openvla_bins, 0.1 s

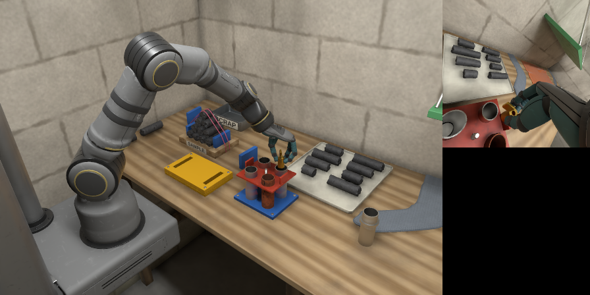R 169 30 1045, 5 86 51, 98 5 -18, 11, tips 12 25 105, 20 47 106, 5 50 105. Base. Camera 734, -6 -86 -51

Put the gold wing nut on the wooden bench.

136 134 127 129 140 136 0 128 128 128 128 128 128 128 128 128 128 128 128
